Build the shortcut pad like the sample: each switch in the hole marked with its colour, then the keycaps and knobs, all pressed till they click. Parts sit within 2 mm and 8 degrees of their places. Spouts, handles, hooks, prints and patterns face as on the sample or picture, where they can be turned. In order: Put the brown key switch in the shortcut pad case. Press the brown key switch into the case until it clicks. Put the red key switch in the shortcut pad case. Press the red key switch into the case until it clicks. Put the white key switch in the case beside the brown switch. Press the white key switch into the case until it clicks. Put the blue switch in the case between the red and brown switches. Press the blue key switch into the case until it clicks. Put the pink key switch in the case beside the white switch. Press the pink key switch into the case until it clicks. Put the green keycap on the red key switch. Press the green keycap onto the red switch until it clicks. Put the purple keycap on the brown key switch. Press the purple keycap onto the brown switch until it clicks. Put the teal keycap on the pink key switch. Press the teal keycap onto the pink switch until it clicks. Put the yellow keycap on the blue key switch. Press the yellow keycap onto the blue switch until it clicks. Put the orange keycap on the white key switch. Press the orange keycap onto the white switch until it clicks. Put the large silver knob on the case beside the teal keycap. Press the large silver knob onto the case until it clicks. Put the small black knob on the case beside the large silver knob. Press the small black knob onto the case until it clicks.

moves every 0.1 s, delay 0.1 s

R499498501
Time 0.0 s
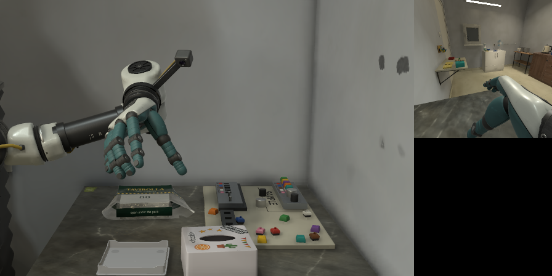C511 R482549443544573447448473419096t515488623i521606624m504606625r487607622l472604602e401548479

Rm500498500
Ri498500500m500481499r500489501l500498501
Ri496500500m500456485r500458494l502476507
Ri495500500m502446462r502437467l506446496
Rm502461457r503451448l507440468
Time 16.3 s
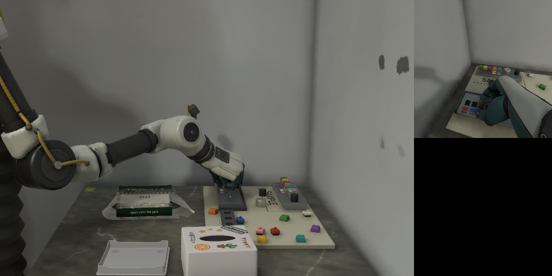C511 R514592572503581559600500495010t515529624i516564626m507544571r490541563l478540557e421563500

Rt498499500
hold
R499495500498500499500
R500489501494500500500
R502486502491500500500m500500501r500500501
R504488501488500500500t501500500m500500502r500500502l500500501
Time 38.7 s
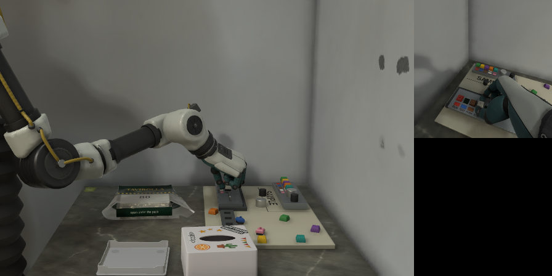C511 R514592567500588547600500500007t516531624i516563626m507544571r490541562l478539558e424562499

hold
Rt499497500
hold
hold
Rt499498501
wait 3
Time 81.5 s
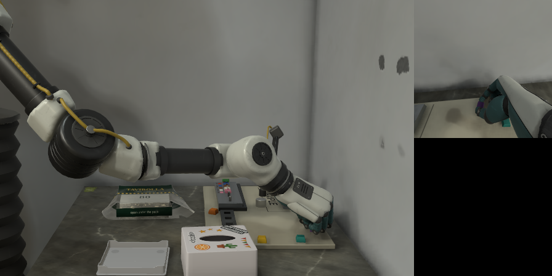C511 R557595509521585549592500460004t515532625i516558626m507544571r490540563l479539557e446546472

R494471507500498500500
R487467517500496500500
R478470530500494500500
R472477539500492500500
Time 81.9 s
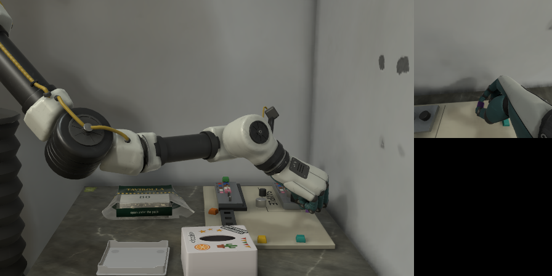C511 R552584516518585550594500465004t515532625i516558626m507544571r490540563l479539557e445546468

R469484544500492500500
R468490546500492500500
R468494547500492500500
R468496547500492500500
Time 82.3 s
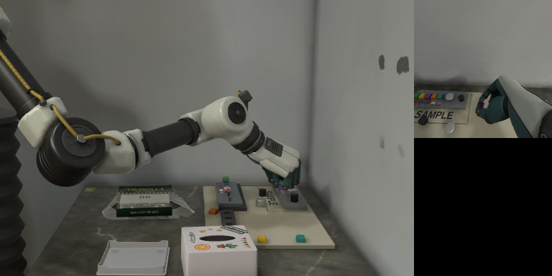C511 R539580535513585551597500476004t515532625i516558626m507544571r490540563l479539557e440552474

R467497547500493500500
R467498547501493500500
R468499547501492500500
R468502546500492500500
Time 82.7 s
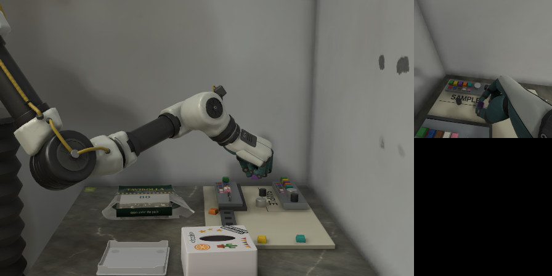C511 R526580554507585553599500486004t515532625i516558626m507544571r490540563l479539557e433558488

R469504544500492500500t502505499m500500499r500501499l500501499
R473508537500493500500
R480513528500494500500
R487513517501496500500
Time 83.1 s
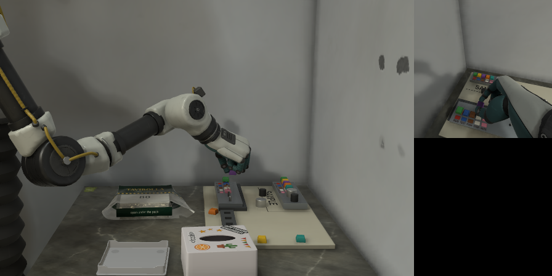C511 R516583570502585553600500496004t516532625i516559626m507544570r490541562l478540556e425561500

R493511508
R497507502500499500500
hold
hold
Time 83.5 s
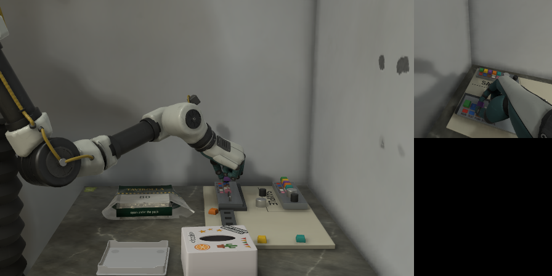C511 R514587572501585553600500498004t516532625i516559626m507544570r490541562l478540556e423562501

hold
R499501500500494500500
R500504500500489500500
R500505499500491499500t499505499i500496499
R500504499
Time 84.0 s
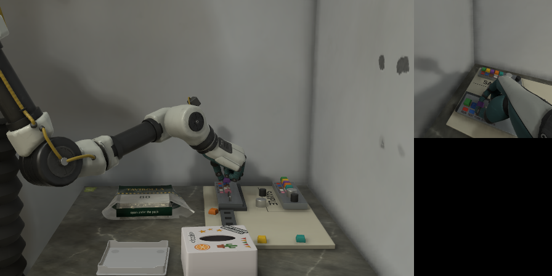C511 R514589572496585553600500508004t516532625i516559626m507544570r490541562l478540556e426561499

R498503500500499500500
Rt500503499i500497499
Rt500501500i500499500
Rt500499500i500501500
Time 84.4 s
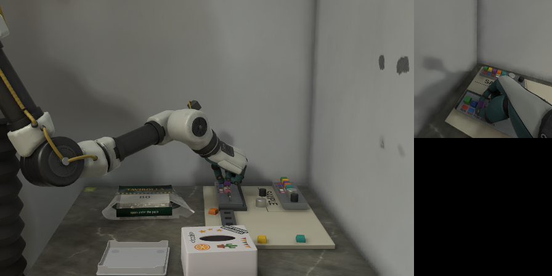C511 R514590572495585553600500510004t516532625i516559626m507544570r490541562l478540556e426561499

Rt500497500i500503500
Rt500495500i499505500
Rt499495499i499507499m500500502r500500502l500500501
Rt500498500i500504500l500500502
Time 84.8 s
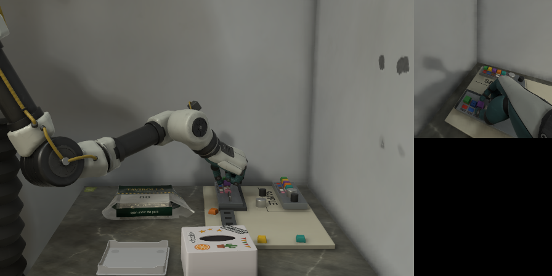C511 R514590572495585552600500510011t516528625i515564626m507544571r490541563l478540557e425561499

Ri500502500m500500502r500500502l500499502
Rt500501500m499500502r500500502l501499502
hold
Rm500500502r500499501
Rm500500501
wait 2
R499492501497500500500
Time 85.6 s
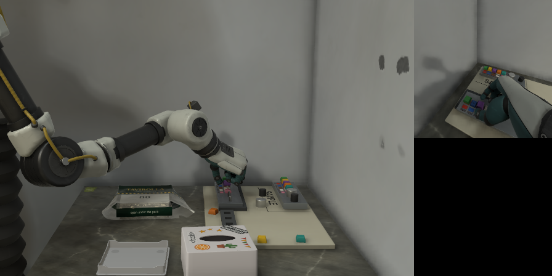C511 R514590572495585552600500509012t515528625i515566626m506543574r490540566l479539559e425561499

R500486501494500499500
R504486503492500499500
R507492503491500499500
R509495504491500499500
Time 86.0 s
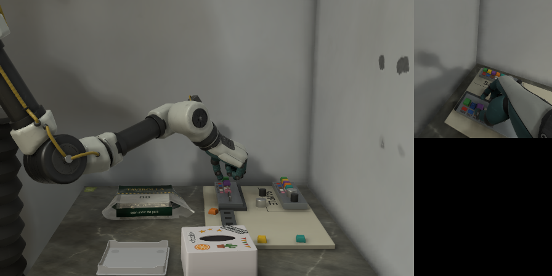C511 R515587572496589545600500509012t515528625i515566626m506543574r490540566l479539559e428559504

R508498504493500499500
R505503502496500499500
R501506500
R498509499
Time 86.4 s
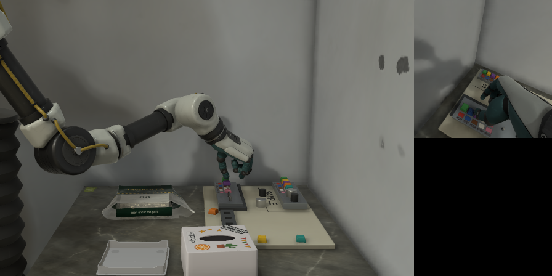C511 R519587573497593538600500510012t516527625i515566626m506543574r490540566l479539559e430557508

R497513498
R497516497t498500500
R497518498499500501500t497500500
R498515500t495499500
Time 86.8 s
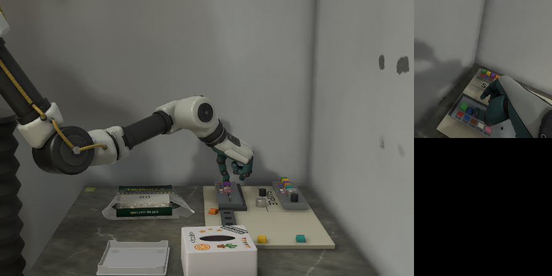C511 R518588572497592538600499510011t519529624i515566626m506543574r490540566l479539559e429557507

R498510502t493499501
R499505503t492498501
R499502503t491498501
R499502502t492499500
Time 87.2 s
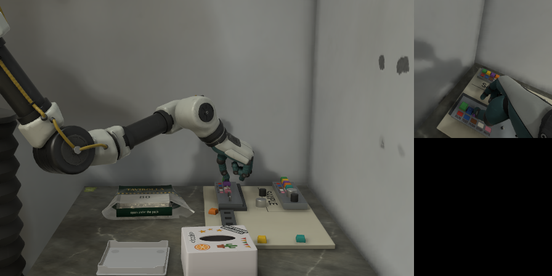C511 R518588573496592538600500510011t517528624i515566626m506543574r490540566l479539559e430557508

Rt493499500
hold
hold
R498499498t495498500i500501500
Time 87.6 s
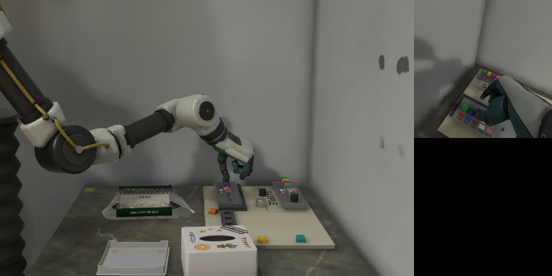C511 R519588574496593538600500510012t514527625i515566626m506543574r490540566l479539559e430557509

R498494498
R499489497t496497500
R500486494501501499500t501499500
R504486482502502500500t504500500
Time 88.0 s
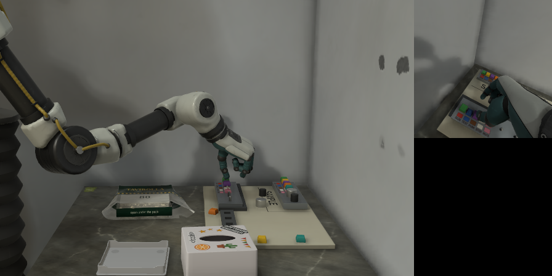C511 R519585572497593538600500509015t510525625i515567626m506543574r490540566l479539559e430557507

R509488470502503500500
R514491457503503500500t503501500
R516494450503504500500
R518495446503504500500t501500500
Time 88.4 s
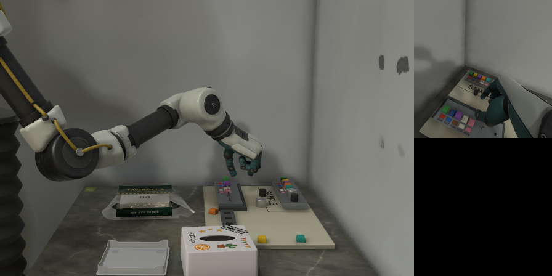C511 R524582556498591541600500504014t514526625i515567626m506543574r490540566l479539559e435557491

R518496446503504500500
R517497445503504500500
R517498445503504500500
R518499445503504500500
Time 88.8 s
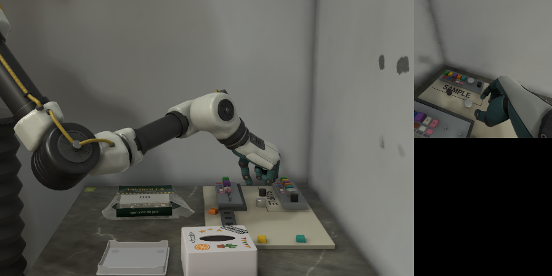C511 R532581533501589545600500499014t515526625i515567626m506543574r490540566l479539559e440549466

R518500445503504500500
R518501445503504500500
R518502445503504499500
R517504448503504499500
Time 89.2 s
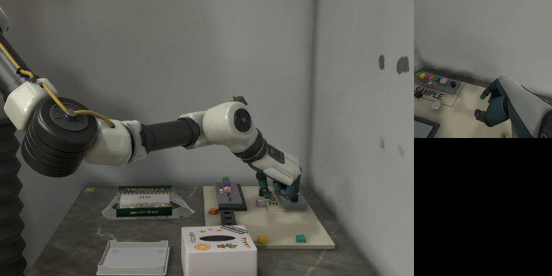C511 R540582511503587549600500493014t515526625i515567626m506543574r490540566l479539559e443535447

R515507452503504500500
R512512462503503500500
R508516473502503499500
R503515486
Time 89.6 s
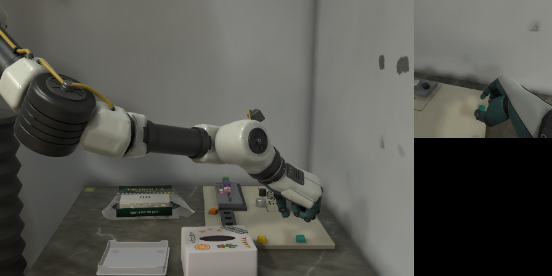C511 R546587494506585553599500488014t515526625i515567626m506543574r490540566l479539559e444529441

R500510496
R499504500
hold
hold
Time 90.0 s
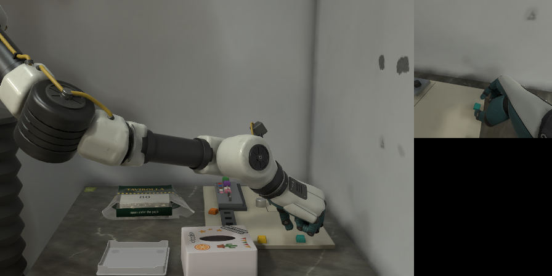C511 R546590493507585552599500488014t515526625i515567626m506543574r490540566l479539559e443531443

hold
R500502504
R501506507
R501509507
R501509506500501500500
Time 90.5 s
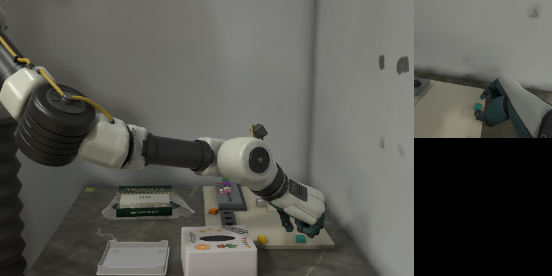C511 R547592494507585553599500488014t515526625i515567626m506543574r490540566l479539559e443535447

R500507504
R499505502500500500500
hold
hold
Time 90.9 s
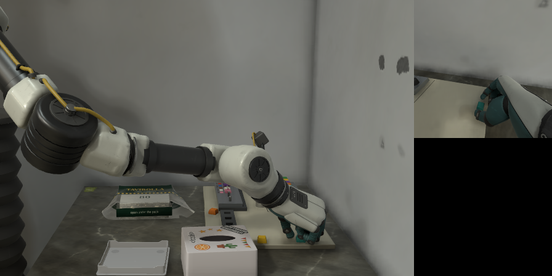C511 R547596495507585552599500487014t515526625i515567626m506543574r490540566l479539559e443537449

hold
Rt500506500i500495500
R499499501
Rt500506500i500494500
Rt499506500i500494500
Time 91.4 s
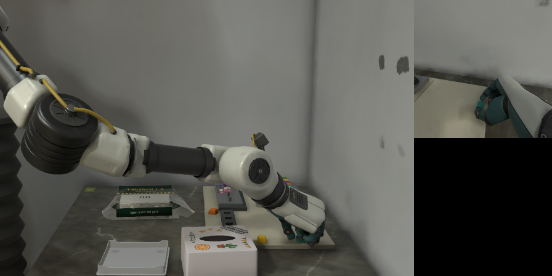C511 R547596496507585553599500487009t515529625i516563626m506543574r490540566l479539559e443538450

Rt500507500i501494500
Rt500508499i501494500
Rt500506498i501497499
Rt499506498i500496498m500500498r500500499l500500499
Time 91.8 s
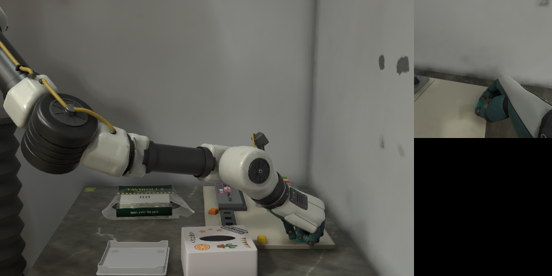C511 R547596496507585553599500487004t516532626i516558627m506543574r490540566l479539559e443537450

Rm500500497r500501498l500500498
hold
Rt500506498m500500498r500501498l500501498
hold
